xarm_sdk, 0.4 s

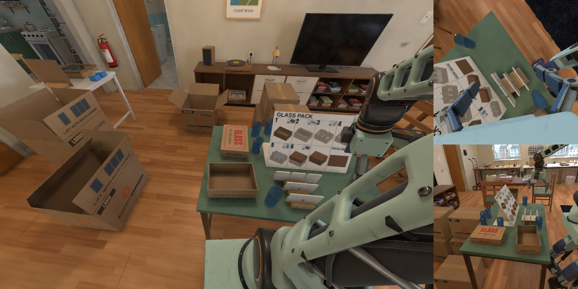R 264 -312 269, -4 -29 -96, -87 48 -11, 138. Base. Camera 1 133 666, 70 -2 -72, -3 -100 0
arm.set_servo_cartesian([264.1, -312.1, 269.3, -173.6, -15.8, -120.7])
arm.set_gripper_position(850)
base.move(0.0, 0.0, 0.0)

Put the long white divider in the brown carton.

arm.set_servo_cartesian([333.9, -291.4, 326.3, -177.4, -16.3, -106.6])
